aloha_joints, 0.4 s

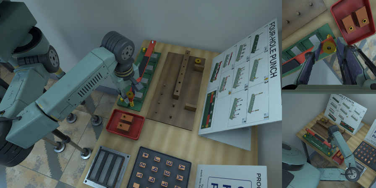R joints 73 102 -71 127 -69 97 96, 580 -39 109, 0 0 -100, -62 -78 0, 38. Torso joints 593. Base. Camera 729 -376 687, -15 50 -85, 98 18 -7
[1.266, 1.780, -1.245, 2.219, -1.205, 1.693, 1.679, 0.31, 0.593, 0.000, 0.000, 0.000]

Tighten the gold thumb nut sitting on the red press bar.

[1.259, 1.766, -1.240, 2.218, -1.213, 1.709, 0.761, 0.31, 0.594, 0.000, 0.000, 0.000]
